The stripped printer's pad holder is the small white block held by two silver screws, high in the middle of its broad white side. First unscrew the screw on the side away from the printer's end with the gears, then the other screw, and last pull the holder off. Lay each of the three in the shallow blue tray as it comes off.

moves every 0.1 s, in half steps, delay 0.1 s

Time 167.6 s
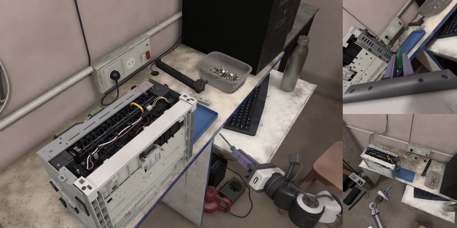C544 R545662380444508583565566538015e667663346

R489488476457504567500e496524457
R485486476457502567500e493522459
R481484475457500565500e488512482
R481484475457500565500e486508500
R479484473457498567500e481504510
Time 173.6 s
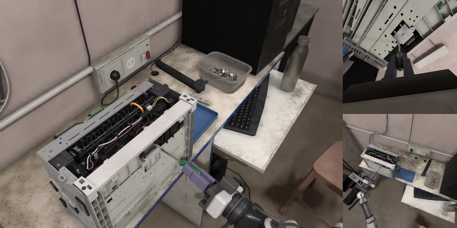C544 R509641355429488570445448435015e636677326

R495500507498500502500
R493500505491500507500
hold
hold
R495500505487500510500
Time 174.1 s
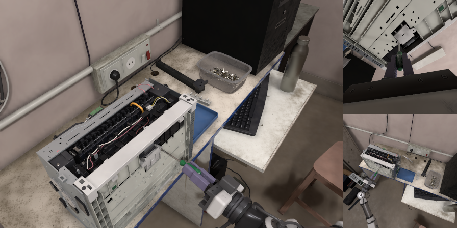C544 R509641355429488569444449434015e636677325

R497500506480500517500
R497500506509500495500e502500502
R497500506536498472500
R497500504509500493500
R496500503473500523500
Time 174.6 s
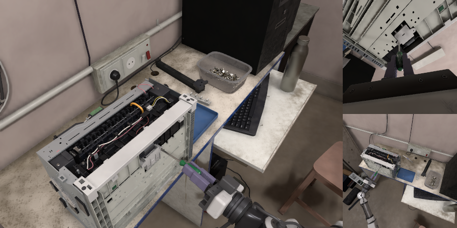C544 R509641355428488568442456431015e636677326

R496500503493500505500e496504485
R497502506529500478500
R497502506509500493500
R497502506473500523500
R499500506491500505500
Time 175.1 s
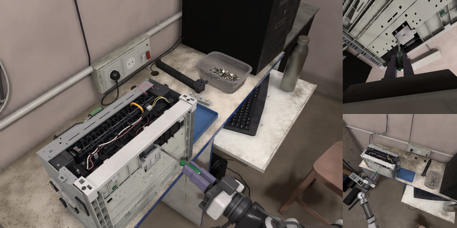C544 R509641355429488569444449434015e636678324

R499500506527500477500e508496517
R499500506509500493500
R497500506471502524500
R495498505480502517500
R493500505509500493500
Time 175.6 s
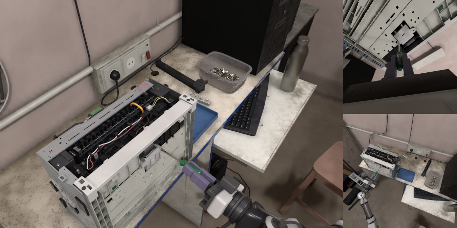C544 R509641355430489570448441438015e635678323

R495500507516500488500
R495500507509500495500
hold
hold
R495498505487500510500
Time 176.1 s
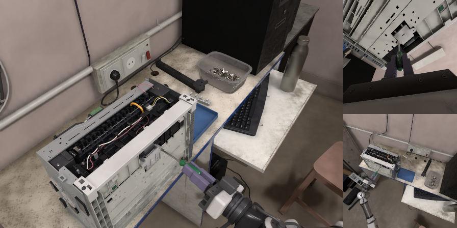C544 R509641355429488569444449434015e636677325

R497498504480500517500
R497498504509500495500e502500498
R497500504536498472500
R497502504509500493500
R497504504473500523500
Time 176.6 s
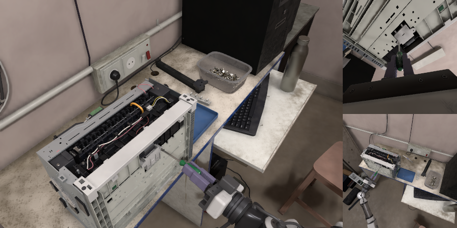C544 R509641355428488568442456431015e636677325

R497504504493500505500
R499502506527500475500e508496519
R499502506507500493500
R499500506473500521500
R499500506493502505500
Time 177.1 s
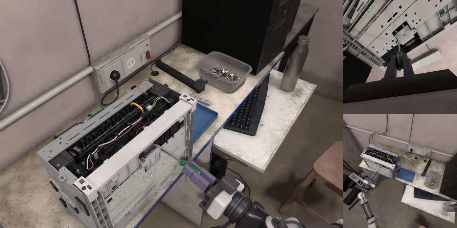C544 R509641355429488569445449434015e636677325

R499498506527502477500e503498510
R497498506507502493500
R496498503471502524500
R496500503480502517500
R493502505509500495500
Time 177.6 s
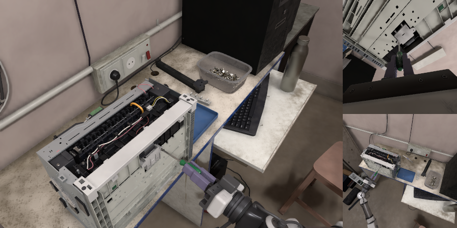C544 R509641355430489571447441439015e635678323

R495502507518498488500
hold
hold
hold
R500500502
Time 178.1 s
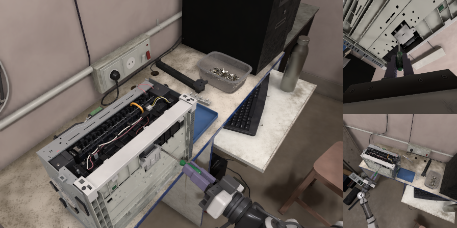C544 R509641355429488569444449434015e636677325

R507500495
R518500486e515496512
R525500481e518494517
R518500488e510496513
R505500495e503498506
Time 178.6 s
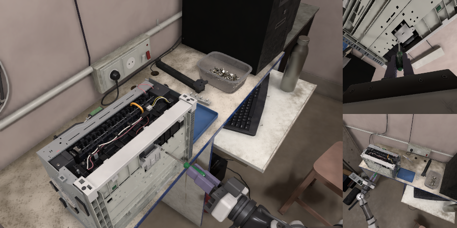C544 R513641352429488569445449434015e639676329

hold
hold
R493502505503500496500
R486502512505500495500
R484500514504500497500
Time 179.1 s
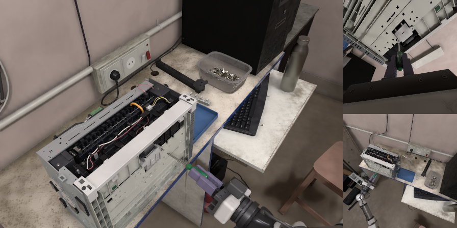C544 R512641353429488569444451433015e638677328

R487500510
hold
R498500502
hold
hold
R498498502
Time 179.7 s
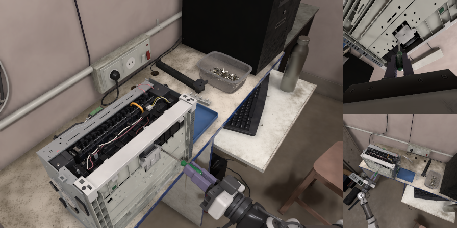C544 R510641355429488569443452433015e637677326

R496498503498500502500
R496500501489500511500
R498500500484500514500
R498500500507500493500
R498500502530500474500
